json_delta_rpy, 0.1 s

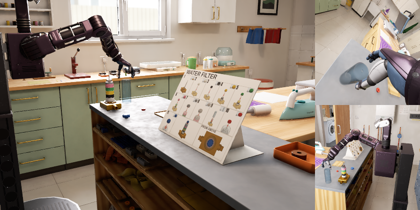R 589 -19 165, 0 0 -100, 98 -18 0, 72, tips 12 -3 105, 20 81 105, 5 81 105, -8 34 55, -18 32 50. Base. Camera -122 -1652 419, 48 84 -24, 87 -50 -1

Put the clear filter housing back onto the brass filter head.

{"arm": {"position": {"x": 0.0, "y": 0.1, "z": -4.1}}}
